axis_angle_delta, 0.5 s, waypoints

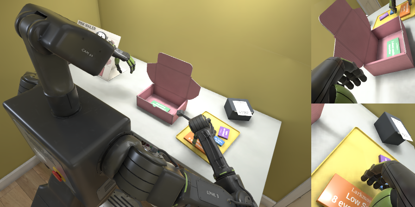R 474 -228 854, 0 1 -100, 99 -13 0, 71, tips 15 4 124, 21 91 125, 4 90 125, -12 90 122, -27 91 108. L 550 317 967, 9 -19 -98, -43 88 -21, 52, tips 15 -13 124, 21 -80 125, 4 -80 125, -13 -81 122, -27 -83 109. Base. Camera -123 -347 1565, 62 41 -67, 59 -80 7

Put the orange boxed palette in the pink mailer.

right position: 0.2 0.0 -1.8; rotation: 0.01 -0.32 -0.95 0.5; gripper: 6.9; thumb: 0.0 0.0 0.0; index: 0.0 -0.3 0.0; middle: 0.0 -0.3 0.0; ring: 0.0 0.0 0.0; little: 0.0 -0.1 0.0
left position: 0.0 0.0 0.0; gripper: 5.2; thumb: 0.0 0.0 0.0; index: 0.0 0.0 0.0; middle: 0.0 0.0 0.0; ring: 0.0 0.0 0.0; little: 0.0 0.0 0.0
base: 0.0 0.0 0.0
